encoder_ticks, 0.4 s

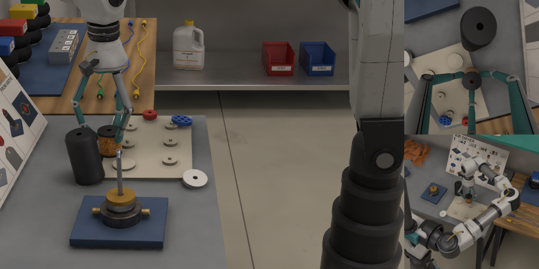R joints 104 24 -105 90 -83 79 -75, 535 -3 51, 0 -1 -100, 76 -65 0, 41, tips 0 -26 198, 23 14 199, -23 14 199. Torso joints 279. Base. Camera 250 1069 606, 8 -89 -45, -99 -10 2
3227,2317,858,3068,1107,2950,1192,41,0,-26,198,23,14,199,-23,14,199,279,0,0,2048

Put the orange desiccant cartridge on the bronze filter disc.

3278,2315,894,3065,1153,3008,1190,25,0,-8,193,-2,-1,190,1,0,190,279,0,0,2048
